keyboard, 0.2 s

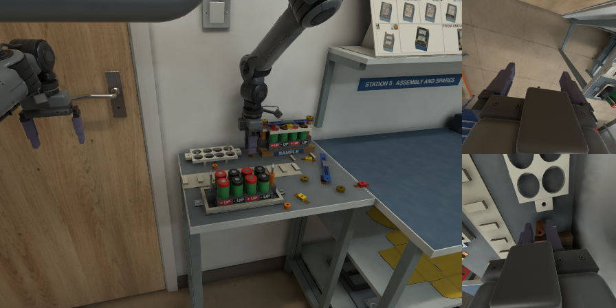R 80 472 875, 0 100 0, -24 0 97, 29. L -436 334 641, 0 100 0, 95 0 30, 94. Base. Camera 507, 1 49 87, 100 -2 0

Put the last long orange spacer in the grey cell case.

R> f1
